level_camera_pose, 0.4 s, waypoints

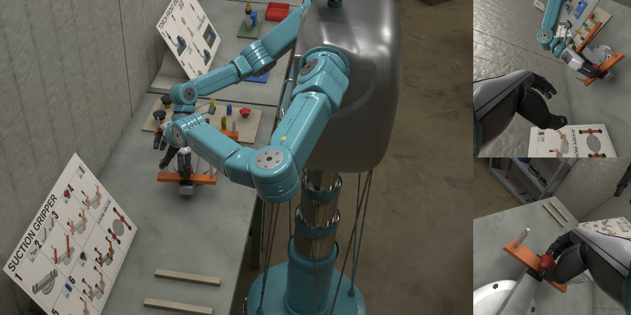R -138 1220 1459, 1 100 0, -9 0 -100, 31, tips 16 23 124, 24 69 125, 6 69 125. L -188 1045 1302, -42 91 5, 19 15 -97, 53, tips 15 -13 124, 24 -80 126, 6 -81 126. Base. Camera 2167, 1 63 78, 100 -1 0
R466805615501600500491500400031t500500500i500500500m500500500 L453761575458591505519515403053t500500500i500500500m500500500 B500500500

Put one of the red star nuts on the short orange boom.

R465806614501600499474500403016t501524493i498488497m500488496 L453761575458591505519515403052
